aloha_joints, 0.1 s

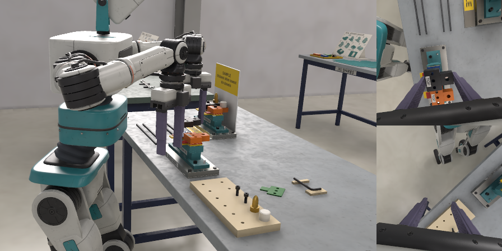R joints 102 71 -85 130 -76 100 -93, 331 -281 153, 0 0 -100, 45 90 0, 70. L joints 97 25 -85 114 -80 95 -153, 358 56 137, -1 1 -100, 88 47 0, 76. Torso joints 365. Base. Camera 455 -1417 546, -6 96 -28, 100 8 5
[1.695, 0.433, -1.478, 1.981, -1.402, 1.664, -2.662, 0.59, 1.777, 1.234, -1.479, 2.268, -1.335, 1.745, -1.622, 0.55, 0.365, 0.000, 0.000, 0.000]

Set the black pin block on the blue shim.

[1.681, 0.428, -1.484, 1.980, -1.420, 1.653, -2.680, 0.51, 1.776, 1.237, -1.479, 2.269, -1.334, 1.744, -1.624, 0.55, 0.365, 0.000, 0.000, 0.000]
